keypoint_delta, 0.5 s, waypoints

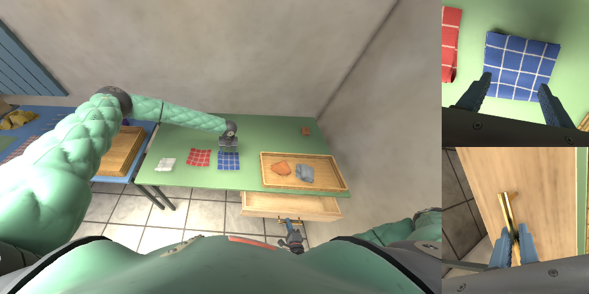R 397 974 182, 5 34 94, 2 -94 34, 12. L 41 769 554, 0 100 0, 100 0 -3, 69. Base. Head 0 52. Camera 1666, 0 79 61, 100 0 0

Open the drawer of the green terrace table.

R497499427501489504500512497 L500500500 B500500500 E501500
